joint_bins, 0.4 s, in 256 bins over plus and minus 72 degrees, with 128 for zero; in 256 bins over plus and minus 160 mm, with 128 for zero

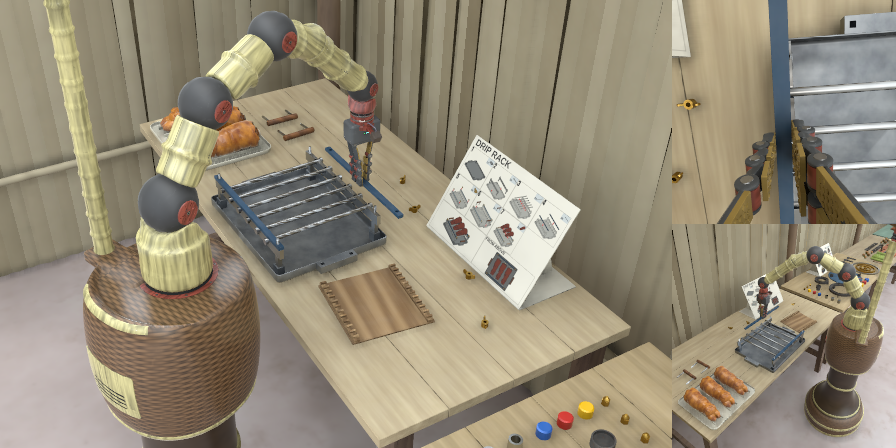R joints -2 35 23 74 -1 47 -67, 713 21 167, 0 -1 -100, -94 34 -1, 15. Torso joints 282. Base. Camera -868 -1259 1462, 61 53 -58, 66 -75 0

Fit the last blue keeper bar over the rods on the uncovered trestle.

116 130 128 125 128 128 140 16 128 128 128 128
